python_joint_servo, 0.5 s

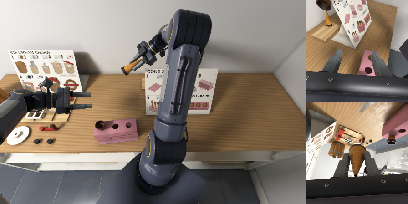R joints 49 20 -6 84 41 78 41, 427 -472 1116, 51 58 -63, -85 44 -28, 30. L joints -23 67 2 57 45 80 70, 468 -196 1085, -52 -74 -42, -83 56 3, 60. Torso joints 590. Base. Head -55 55. Camera 15 -62 1594, 33 -47 -82, -82 -57 0
right.servo_j([0.847, 0.344, -0.109, 1.458, 0.708, 1.364, 0.708])
right.gripper.move(0.030)
left.servo_j([-0.398, 1.167, 0.033, 1.000, 0.784, 1.402, 1.218])
left.gripper.move(0.060)
torso.move(0.590)
base.move(0.000, 0.000, 0.000)
head.move(-0.960, 0.954)

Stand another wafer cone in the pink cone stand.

right.servo_j([0.874, 0.314, 0.021, 1.855, 1.052, 1.373, 0.338])
right.gripper.move(0.029)
left.servo_j([-0.291, 1.271, 0.217, 0.977, 1.038, 1.414, 1.215])
head.move(-0.958, 0.954)
